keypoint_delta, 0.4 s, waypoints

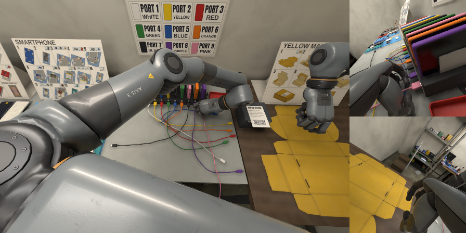R 465 414 233, 9 100 0, -11 1 -99, 13, tips 17 26 108, 26 67 109, 6 44 75, -13 40 67. L 147 566 403, -6 95 30, 100 3 9, 8, tips 17 -29 108, 25 -64 108, 6 -43 73, -13 -41 64. Base. Head 18 58. Camera 579, 0 84 54, 100 0 0

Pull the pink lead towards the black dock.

R500500499500500505499500496t500500500i500500500m500500500r500500500 L513440372494503495486503484t500501500i500499500m500500502r500501503 B500500500 E500500
